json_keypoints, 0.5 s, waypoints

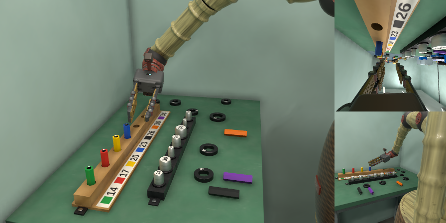R 711 34 914, -9 93 -36, -98 -14 -12, 35. Camera 419 789 1268, 24 -88 -40, -97 -25 -3
{"arm": {"points": [721.3, -77.4, 957.0, 738.1, 38.0, 917.4, 683.7, 30.4, 910.7]}}

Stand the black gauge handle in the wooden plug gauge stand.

{"arm": {"points": [635.9, 10.5, 986.5, 633.0, 107.0, 910.0, 590.3, 76.2, 892.8]}}
